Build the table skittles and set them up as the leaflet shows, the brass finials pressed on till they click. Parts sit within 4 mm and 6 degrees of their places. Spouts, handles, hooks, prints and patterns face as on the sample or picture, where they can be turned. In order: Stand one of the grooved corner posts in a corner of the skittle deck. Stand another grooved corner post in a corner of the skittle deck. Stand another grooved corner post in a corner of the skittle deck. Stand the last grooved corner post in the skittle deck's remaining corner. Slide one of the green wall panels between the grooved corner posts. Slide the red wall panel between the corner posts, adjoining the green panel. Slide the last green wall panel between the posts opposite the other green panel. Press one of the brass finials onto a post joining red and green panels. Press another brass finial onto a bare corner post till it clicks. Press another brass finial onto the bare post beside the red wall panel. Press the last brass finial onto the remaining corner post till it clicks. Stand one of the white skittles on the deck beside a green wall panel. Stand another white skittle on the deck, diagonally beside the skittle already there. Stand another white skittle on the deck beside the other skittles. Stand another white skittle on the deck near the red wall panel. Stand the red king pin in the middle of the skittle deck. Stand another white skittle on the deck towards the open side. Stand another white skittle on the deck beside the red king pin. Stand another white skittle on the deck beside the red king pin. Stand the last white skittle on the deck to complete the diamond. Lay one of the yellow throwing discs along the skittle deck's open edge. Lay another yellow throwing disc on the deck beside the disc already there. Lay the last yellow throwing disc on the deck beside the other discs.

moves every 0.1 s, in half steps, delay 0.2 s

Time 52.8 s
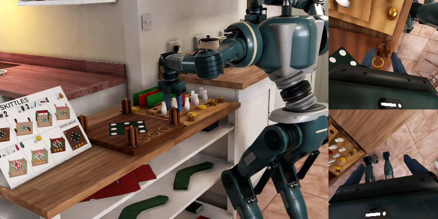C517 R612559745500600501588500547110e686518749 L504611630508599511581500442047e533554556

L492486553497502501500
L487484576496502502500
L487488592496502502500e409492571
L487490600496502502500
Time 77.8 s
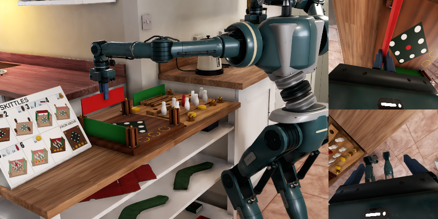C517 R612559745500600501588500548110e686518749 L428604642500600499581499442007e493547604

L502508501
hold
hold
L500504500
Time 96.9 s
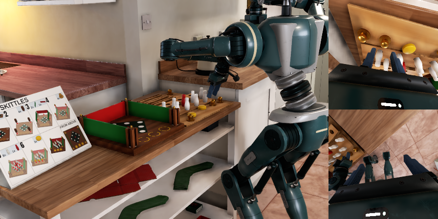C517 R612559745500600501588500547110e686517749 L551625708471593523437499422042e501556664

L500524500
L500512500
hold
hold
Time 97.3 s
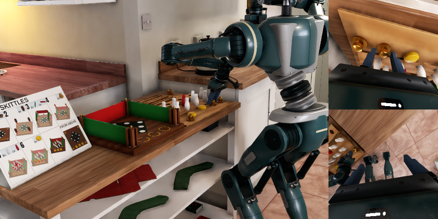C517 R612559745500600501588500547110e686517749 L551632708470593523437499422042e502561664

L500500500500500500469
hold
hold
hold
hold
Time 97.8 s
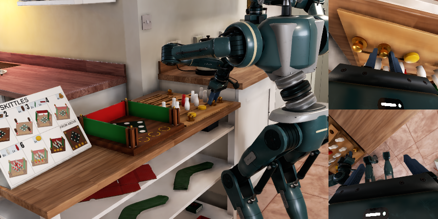C517 R612559745500600501588500548110e686517749 L551632708470593523437499422023e502561664

hold
L500496500
L500486500
L498474499
L493468496500496500500e493476496
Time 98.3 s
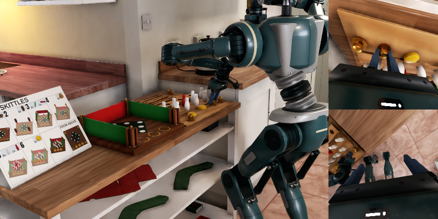C517 R612559745500600501588500548110e686517749 L551632708471593523437499422022e502561664

L486464492500492500500
L474446482500486500500
L458428473500482500500
L446422466500478500500
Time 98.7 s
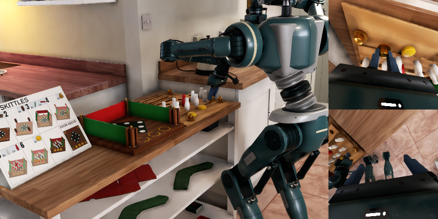C517 R612559745500600501588500547110e686518749 L549625707470593522439499420022e500556663

L436424462500478500500
L428432457500478500500
L420442450499476502500
L415456447499476502500
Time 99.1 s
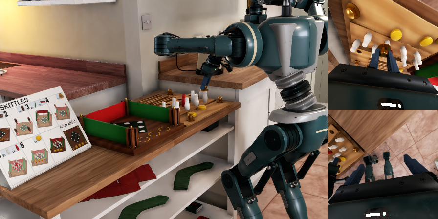C517 R612559745500600501588500548110e686518749 L538609700467593518452500412022e494547649

L412470445500476500500
L408482443499476502500
L406492444499476502500
L406498444500476500500
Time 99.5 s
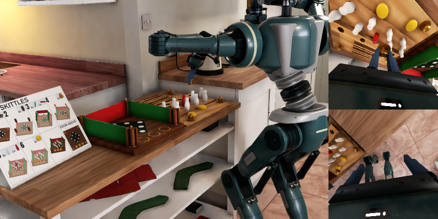C517 R612559745500600501588500548110e686518749 L517598687465593511471500404022e491545619

L407500442500478500500
L407498442499478502500
L408498443499476502500
L408500443499476502500
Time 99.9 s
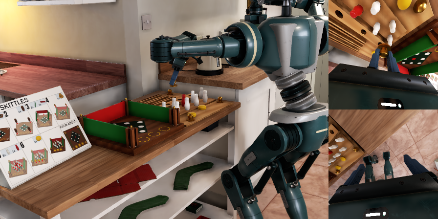C517 R612559744500600501588500548110e686518749 L496598673463593504489500401022e496547598

L408500443499476502500
L407500445500476500500
L407498445500478500500e520508470
L407500442499478502500e516508477
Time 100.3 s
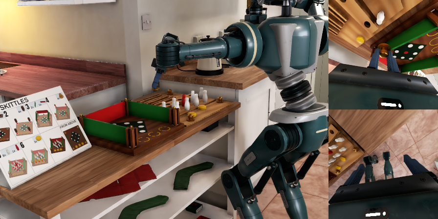C517 R612559745500600501588500548110e686518749 L476598661463593496507499400022e501548587

L408500443501476503500e511504486
L408498443502476501500e506500494
L408498443500478500500e502502501
L408500443499478502500
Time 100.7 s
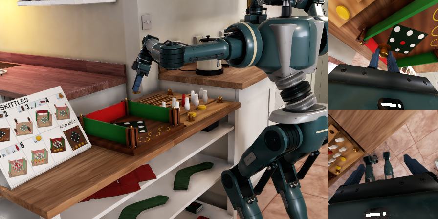C517 R612559745500600501588500548110e686518749 L455598648464593490525499403022e503550583

L409500446499476502500
L409498446499476502500
L409498446499478502500
L407502445500478500500
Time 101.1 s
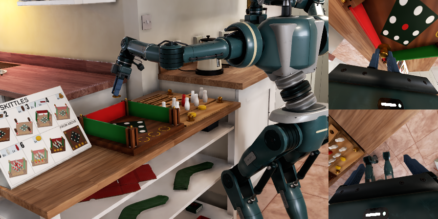C517 R612559745500600501588500548110e686518749 L435598634466593483542499409022e501549586

L409504446502478501500
L417506453499480502500
L427508459499482502500
L443510471499486502500
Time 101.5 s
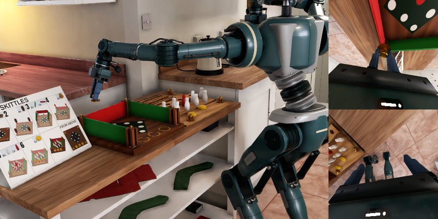C517 R612559745500600501588500548110e686518749 L417598623469593479555499417022e497548593

L462514482
L479510492
hold
hold
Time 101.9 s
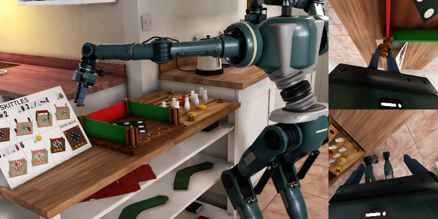C517 R612559745500600501588500547110e686518749 L404601614471592475563499423022e492548608

hold
hold
L510514492
L516528481
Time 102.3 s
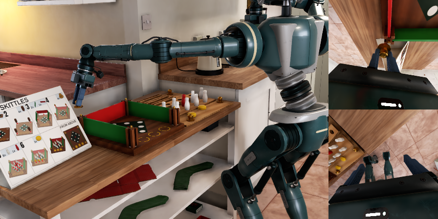C517 R612559745500600501588500547110e686518749 L404601615471592475563499422022e492548608

L512532484
L505528496
L502524501
L500518500
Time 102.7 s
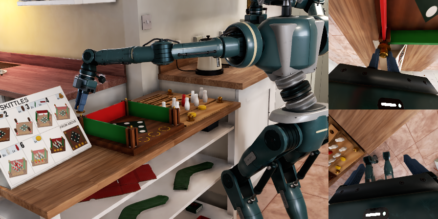C517 R612559744500600501588500548110e686518749 L406607612471592475563499422022e494549603

L500510500
hold
hold
L500510500
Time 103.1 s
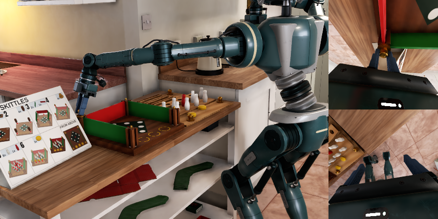C517 R612559745500600501588500548110e686518749 L406610612471592475563499422022e494550604

L500520500
L500526500
L500530500
L500530500
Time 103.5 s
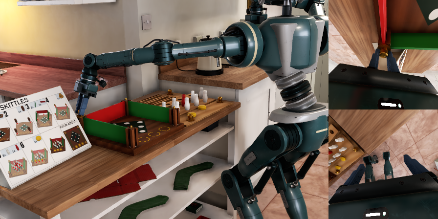C517 R613559745499600501588500548110e686517749 L406610612470592475563500422022e493550604

hold
L500522500
L500514500
L500508500
L500502500
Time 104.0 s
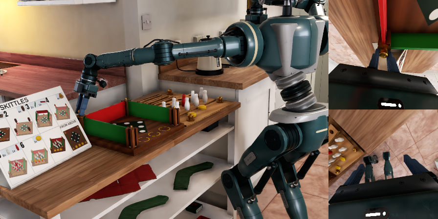C517 R613559745499600501588500548110e686518749 L406610612470592475563500423022e494550604

hold
hold
hold
L500502500500500500521
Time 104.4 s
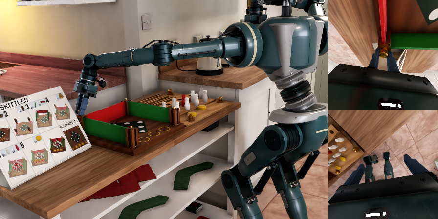C517 R612559745500600501588500548110e686518749 L406610612470592475563499422022e494550604

hold
hold
hold
hold
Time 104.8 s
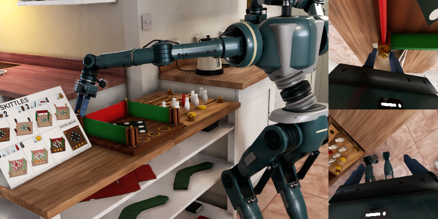C517 R612559745500600501588500548110e686518749 L406611612470592475563499422043e494550603

hold
L500494500
L500486500
L501474498
L500462500
L506462494501496498500
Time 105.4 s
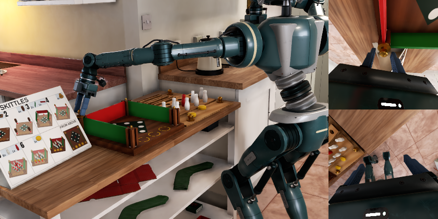C517 R612559745500600501588500548110e686518749 L406609612471592475563499422043e494550603

L515476483501494498500
L530486465500488500500
L550490444500480500500
L565492427501476498500
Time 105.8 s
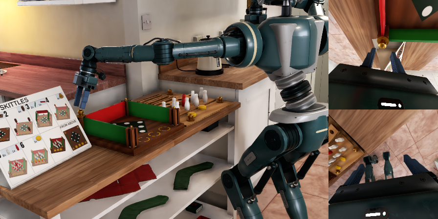C517 R612559745500600501588500547110e686518749 L409602609472593474566499425043e496548597

Re500500500 L569494420502474497500e547514417
L574498418504472498500
L577502422503472499500
L582500425501472498500
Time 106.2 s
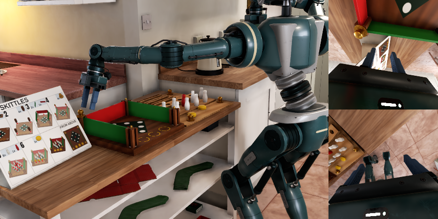C517 R612559745500600501588500548110e686518749 L423600594478593471579500438043e506551578

L587500433502472497500e563514437
L591500440502472497500e567518442
L598500453501472498500e571518447
L605502472503472499500e574502451
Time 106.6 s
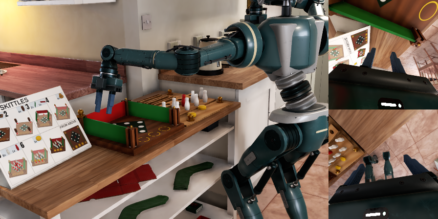C517 R612559745500600501588500547110e686518749 L439600580484594469589500454043e517552567

L607502492504472498500e567472458
L605500516502472497500e557448467
L599500541501472498500e542448481
L593502558504472498500e528454489
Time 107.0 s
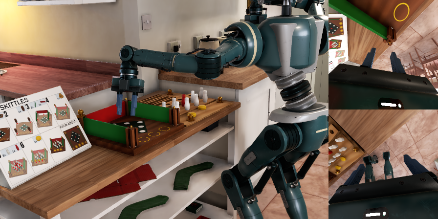C517 R612559744500600501588500548110e686517749 L462600573491594468597500474043e533552556

L584502571504472498500e507456500
L575502582504472498500e488464509
L568502589504472498500e474482512
L563502593503472499500e460478520
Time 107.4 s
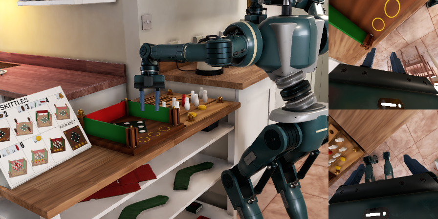C517 R612559744500600501588500547110e686517749 L483600585498595468600500495043e540541553

L559504596503472499500e449484528
L557506597504472498500
L554510597505472499500
L555514596504472500500
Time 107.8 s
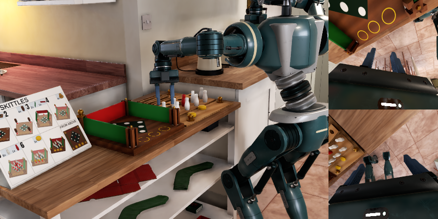C517 R612559745500600501588500547110e686518749 L498600607505595470598501519043e529537559

L555520596503472499500
L553528595503472499500
L551538591503472499500
L549546583503472499500
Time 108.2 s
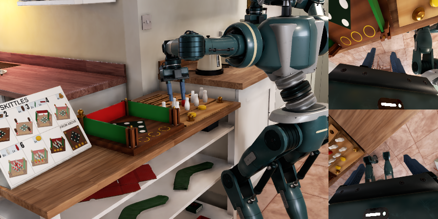C517 R612559745500600501588500548110e686518749 L510604628511596474592500539043e513541571

L544552575503472502500
L534548560503478502500
L523536539
L511520521500496500500
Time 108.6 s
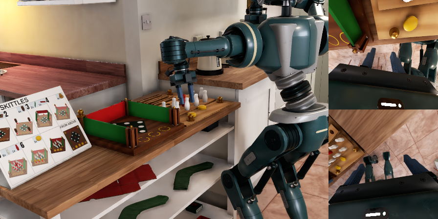C517 R612559745500600501588500548110e686518749 L519613644515596477584500555043e502546584

L503508507
hold
hold
hold
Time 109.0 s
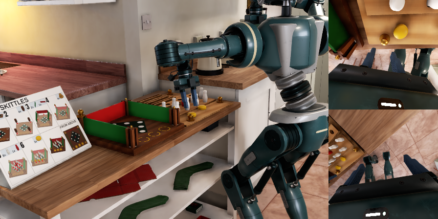C517 R612559745500600501588500548110e686518749 L522618650516596478580500559043e499548590

hold
L500522500
L500544500
L500552500
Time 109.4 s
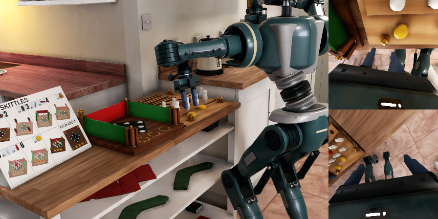C517 R612559745500600501588500548110e686518749 L522619650516596478581500559043e499548590

L500548500
L502538501
L502524501
L500512500502500501500
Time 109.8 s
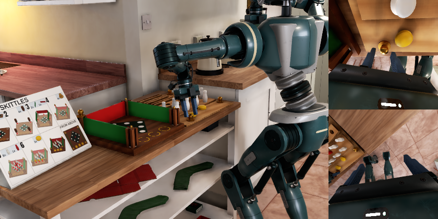C517 R612559745500600501588500548110e686518749 L522630650516596478581500559043e497550593

hold
hold
hold
L500500500500500500469
hold
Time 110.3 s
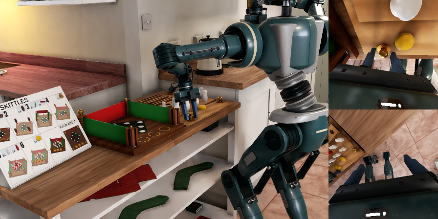C517 R612559745500600501588500547110e686518749 L523632650515596479581500559043e497551594

hold
hold
hold
hold
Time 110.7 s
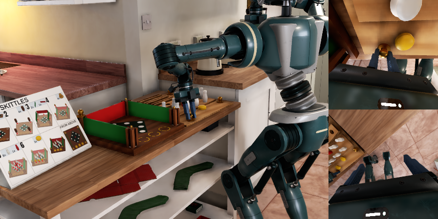C517 R612559745500600501588500548110e686518749 L523632650515597479581500559022e497551594

L500492500
L500478500
L498470496500502500500
L494468490500504500500
L490456478500508500500
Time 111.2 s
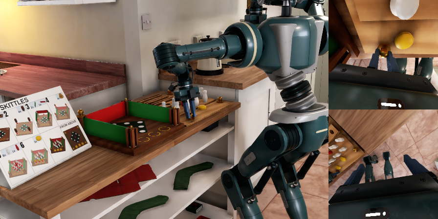C517 R612559745500600501588500548110e686518749 L523630650515596479581500559022e497551593

L485436463500514500500
L477422449500518500500e541472431
L472420437498520499500e552478424
L466428428498522499500
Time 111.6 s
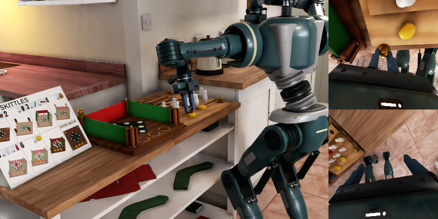C517 R612559745500600501588500548110e686518749 L520619645514597478584500554022e501546586

L458438422498522499500
L454450417498520499500
L449462414500520500500
L444476411499522502500e574468453
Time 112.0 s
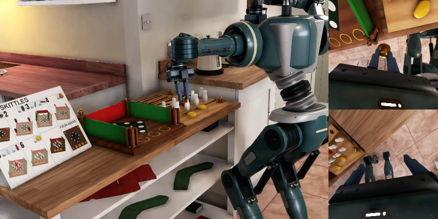C517 R612559745500600501588500548110e686517749 L513603630511597476592499540022e515541569

L439488410499522502500
L436494413500522500500
L433498413500522500500
L429500416499522502500
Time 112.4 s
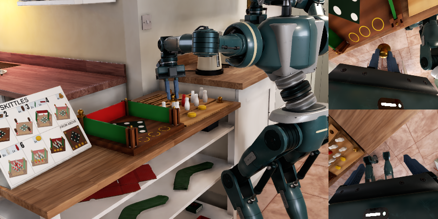C517 R612559745500600501588500547110e686518749 L501597610507597475597500525022e532535558

L428500418499520502500e516502493
L426502421500520500500e504506498
L422504423500522500500e495506501
L422506428499522502500e485506505
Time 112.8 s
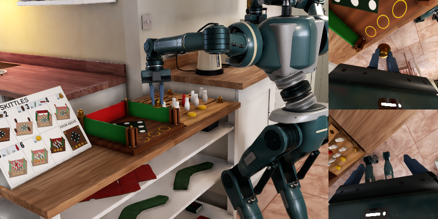C517 R612559745500600501588500548110e686517749 L486597591503597474600499510022e539533555

L423508433499520502500e479508508
L436512448499516502500e472510511
L456516469
L476512486499504502500
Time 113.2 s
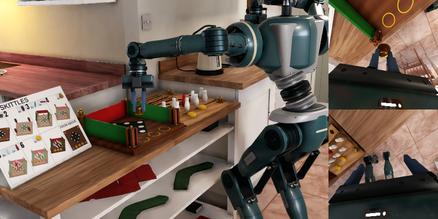C517 R612559745500600501588500548110e686518749 L469598574499597474600499494022e537535556

L490506497
hold
hold
hold
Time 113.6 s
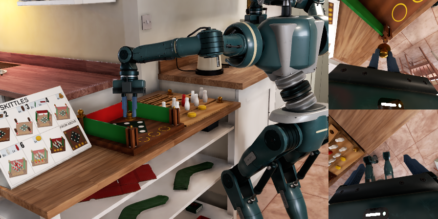C517 R612559745500600501588500547110e686518749 L463601569498596474600500490022e534536557

hold
L503516511
L503530518
L501532514
L500526504
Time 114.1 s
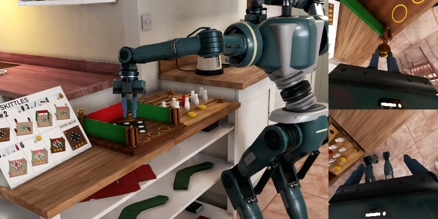C517 R612559745500600501588500548110e686518749 L463603571498596474600500490022e533536557

L500522500
L500518500
L500510500
L500502500
